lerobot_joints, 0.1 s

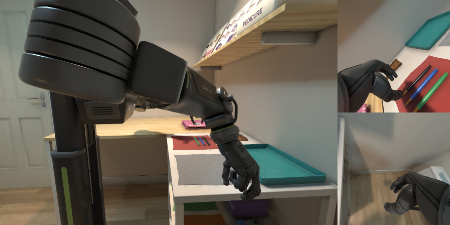R joints 100 76 -116 126 58 -81 106, 417 -335 93, -14 17 -98, 63 -74 -22, 33, tips 13 17 104, 20 62 105, 6 62 105, -8 33 55, -18 33 50. L joints -2 62 -4 129 41 -59 31, 469 296 111, 20 -4 -98, -97 16 -21, 32, tips 13 -17 105, 20 -62 105, 5 -62 105, -8 -34 55, -18 -33 50. Torso joints 680. Base. Camera 249 -677 328, 4 99 -15, 100 -4 -2
{"right_j1.pos": 100.1, "right_j2.pos": 75.7, "right_j3.pos": -116.3, "right_j4.pos": 126.4, "right_j5.pos": 57.9, "right_j6.pos": -81.0, "right_j7.pos": 105.9, "right_grip.pos": 40, "right_thumb_x.pos": 12.6, "right_thumb_y.pos": 16.9, "right_thumb_z.pos": 104.4, "right_index_x.pos": 19.9, "right_index_y.pos": 62.0, "right_index_z.pos": 105.3, "right_middle_x.pos": 5.5, "right_middle_y.pos": 62.1, "right_middle_z.pos": 105.0, "right_ring_x.pos": -8.0, "right_ring_y.pos": 33.3, "right_ring_z.pos": 55.2, "right_little_x.pos": -18.0, "right_little_y.pos": 32.8, "right_little_z.pos": 50.1, "left_j1.pos": -2.0, "left_j2.pos": 62.2, "left_j3.pos": -4.3, "left_j4.pos": 128.8, "left_j5.pos": 40.6, "left_j6.pos": -58.8, "left_j7.pos": 31.4, "left_grip.pos": 40, "left_thumb_x.pos": 12.7, "left_thumb_y.pos": -17.2, "left_thumb_z.pos": 104.6, "left_index_x.pos": 19.6, "left_index_y.pos": -61.6, "left_index_z.pos": 105.4, "left_middle_x.pos": 5.4, "left_middle_y.pos": -61.7, "left_middle_z.pos": 105.2, "left_ring_x.pos": -8.2, "left_ring_y.pos": -34.1, "left_ring_z.pos": 55.5, "left_little_x.pos": -18.0, "left_little_y.pos": -32.8, "left_little_z.pos": 50.4, "t1.pos": 680.2, "forward.pos": 0.0, "left.pos": 0.0, "turn_left.pos": 0.0}

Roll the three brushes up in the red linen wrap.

{"right_j1.pos": 99.8, "right_j2.pos": 74.3, "right_j3.pos": -116.2, "right_j4.pos": 126.7, "right_j5.pos": 57.9, "right_j6.pos": -80.9, "right_j7.pos": 106.2, "right_grip.pos": 41, "right_thumb_x.pos": 12.7, "right_thumb_y.pos": 16.2, "right_thumb_z.pos": 104.6, "right_index_x.pos": 19.9, "right_index_y.pos": 62.5, "right_index_z.pos": 105.2, "right_middle_x.pos": 5.5, "right_middle_y.pos": 62.6, "right_middle_z.pos": 105.0, "right_ring_x.pos": -8.0, "right_ring_y.pos": 33.4, "right_ring_z.pos": 55.3, "right_little_x.pos": -17.6, "right_little_y.pos": 32.7, "right_little_z.pos": 49.3, "left_j1.pos": -0.6, "left_j2.pos": 62.3, "left_j3.pos": -5.6, "left_j4.pos": 126.8, "left_j5.pos": 42.1, "left_j6.pos": -58.1, "left_j7.pos": 29.7, "left_grip.pos": 40, "left_thumb_x.pos": 12.8, "left_thumb_y.pos": -17.1, "left_thumb_z.pos": 104.6, "left_index_x.pos": 19.6, "left_index_y.pos": -60.9, "left_index_z.pos": 105.5, "left_middle_x.pos": 5.3, "left_middle_y.pos": -61.1, "left_middle_z.pos": 105.4, "left_ring_x.pos": -8.2, "left_ring_y.pos": -34.3, "left_ring_z.pos": 55.5, "left_little_x.pos": -17.9, "left_little_y.pos": -33.0, "left_little_z.pos": 50.8, "t1.pos": 680.2, "forward.pos": 0.0, "left.pos": -0.2, "turn_left.pos": 0.0}
